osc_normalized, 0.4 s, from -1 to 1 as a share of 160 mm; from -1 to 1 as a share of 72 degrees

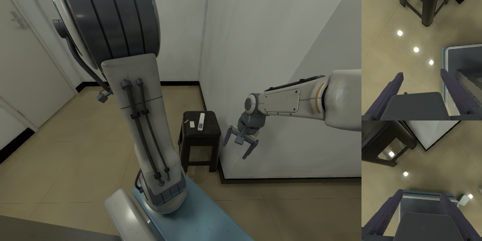R 594 95 688, 0 0 -100, 0 -100 0, 80. L 365 495 762, 0 0 -100, 0 -100 0, 80. Camera 219 57 1151, 52 50 -70, 70 -72 0

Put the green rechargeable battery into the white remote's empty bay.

[0.000, 0.000, 0.000, 0.000, 0.000, 0.000, -1.00, 0.092, 0.004, -0.020, 0.000, 0.000, 0.049, -0.72]
